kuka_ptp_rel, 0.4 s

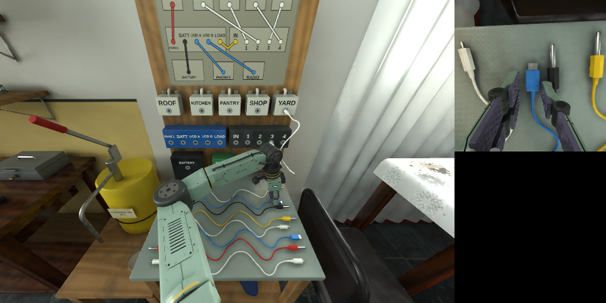R joints -32 83 81 101 -91 -87 24, 711 -218 30, -1 -24 -97, -100 5 0, 27. Torso joints 609. Base. Head 0 33. Camera 245 0 580, 84 0 -54, 0 -100 0

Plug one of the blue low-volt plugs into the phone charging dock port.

PTP_REL {A1 -0.21, A2 0.03, A3 0.87, A4 -0.01, A5 0.02, A6 0.83, A7 0.23}
GRIP(0.0)
